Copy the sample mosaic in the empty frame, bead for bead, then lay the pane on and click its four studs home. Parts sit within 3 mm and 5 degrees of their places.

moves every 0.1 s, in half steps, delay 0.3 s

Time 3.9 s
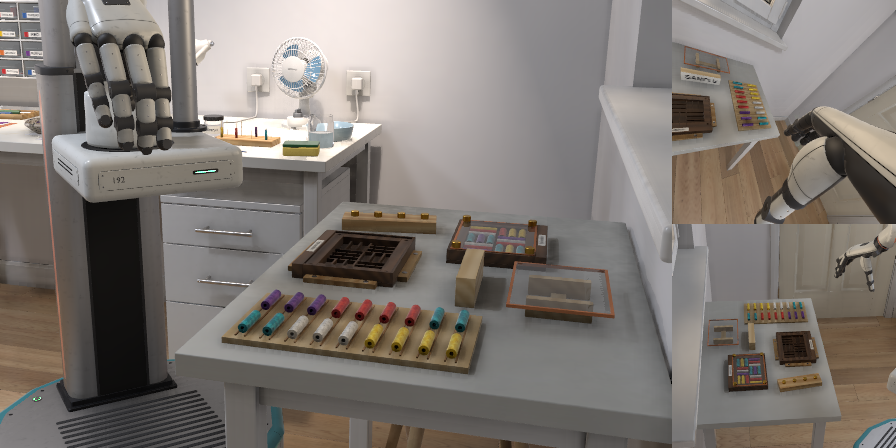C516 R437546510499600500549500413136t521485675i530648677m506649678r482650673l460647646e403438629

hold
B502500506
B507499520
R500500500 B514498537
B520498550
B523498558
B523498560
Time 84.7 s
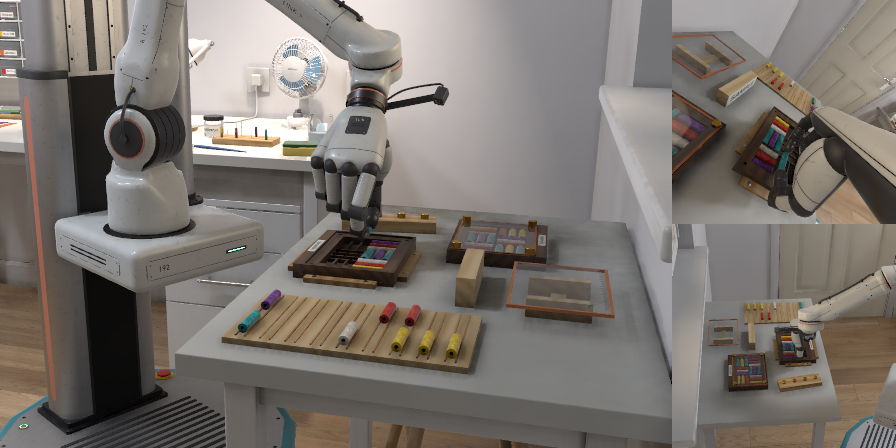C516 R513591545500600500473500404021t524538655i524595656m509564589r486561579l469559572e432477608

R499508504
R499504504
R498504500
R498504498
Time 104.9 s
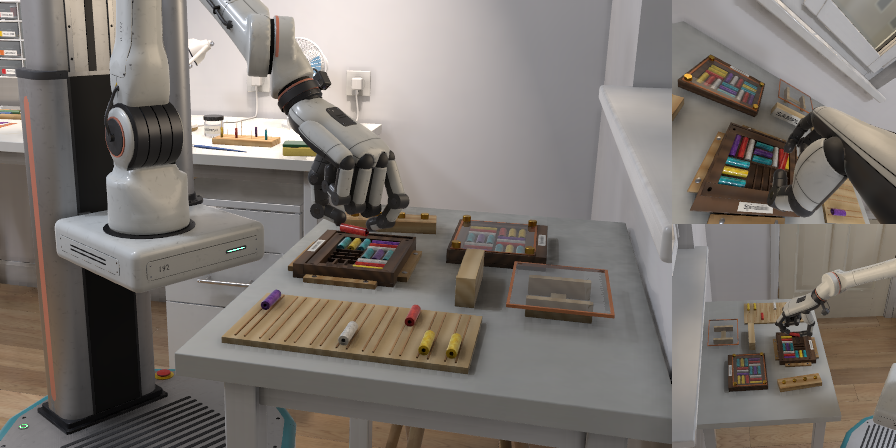C516 R508585529499600498586500449021t525538655i524595656m509564589r486561580l469559573e417475612

R496528517504482499500
R499518506504490499500
hold
hold
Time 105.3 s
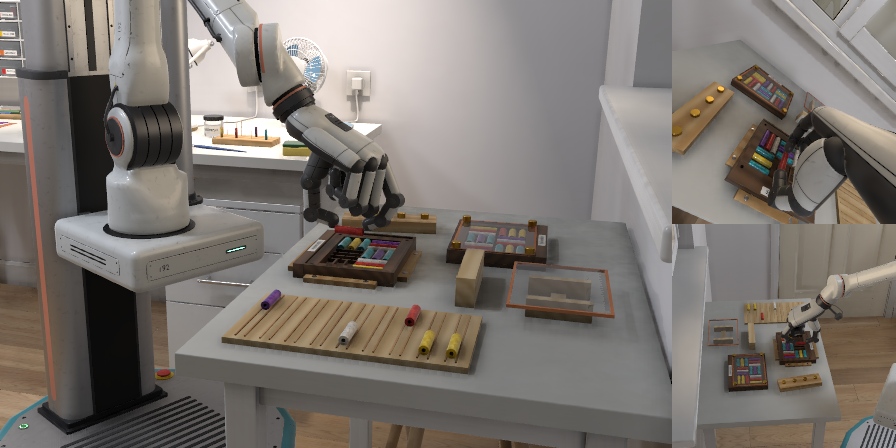C516 R507589539499600499596500471021t525538655i524595656m509564589r486561580l469559573e415475614

R500510498t499503499i500497499r499500500
R500522498502502500500m500499503r500499502l501499502
R496518501m500499504r500498503
R494508501m500499504r500498503l501499503
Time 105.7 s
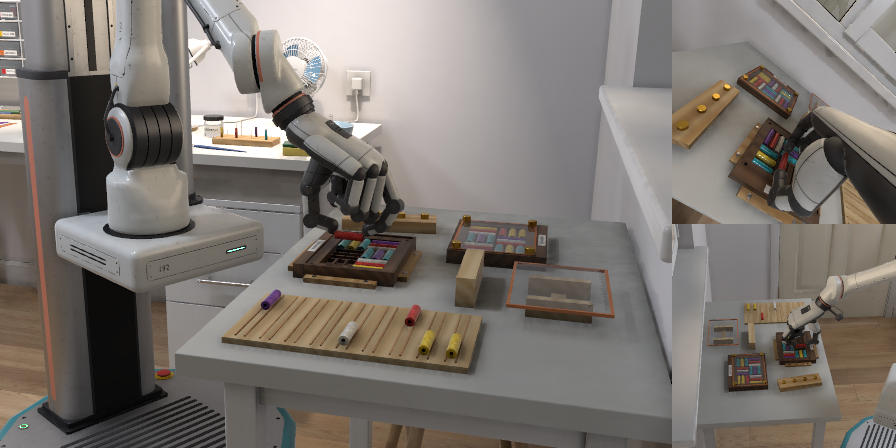C516 R507591539499600500597500474021t525538655i524595656m509564589r486561580l469559573e416475612

R496504501
R498506500
hold
hold
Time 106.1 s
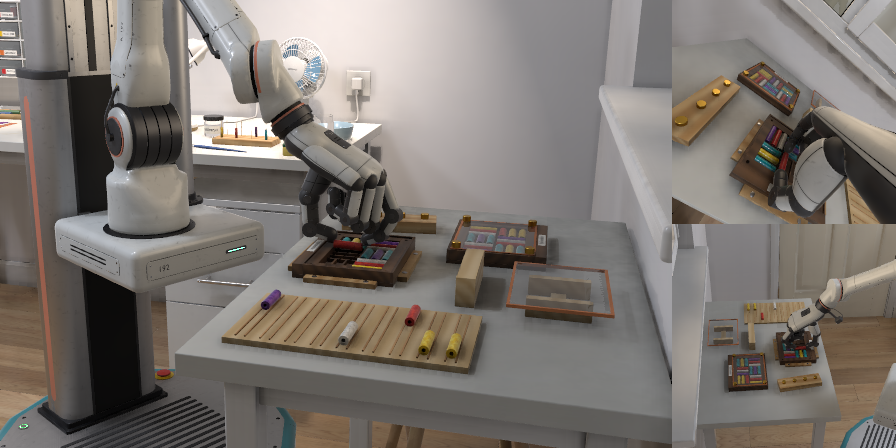C516 R506595539499600501596501473020t524538655i524595657m509563593r486559583l469558575e418475610

hold
R498500500t500501500i500498500
Rt501500500i500499500
R498498500t500499500i500501500
R498494500t500498500i500502500
R500480498498506498500t499497500i499503500
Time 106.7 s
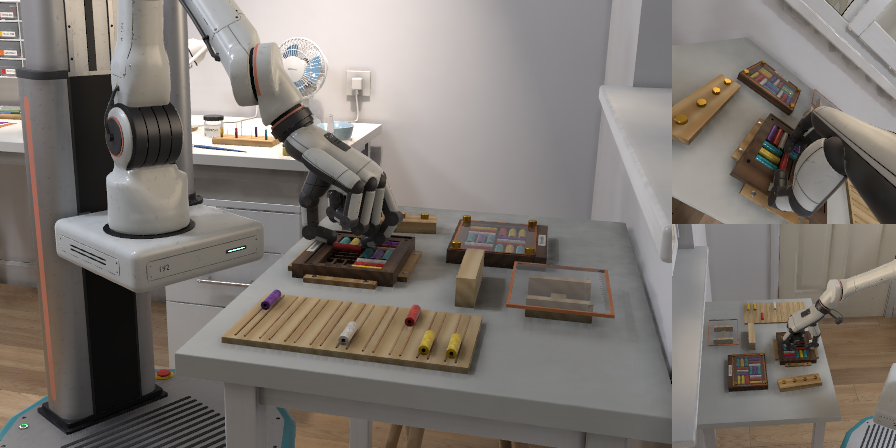C516 R506595539499600501596501473020t524538655i524595657m509563594r486559583l469558576e418475610

R499466490498514498500t499496500i499504500m500499503r500499503l500499502
R498462470500526500500m500499507r500498506l501498504
R498464446500534502500i500501499m500500508r500499506l501498504
R498474432500538502500m500500507r500499506l501498504
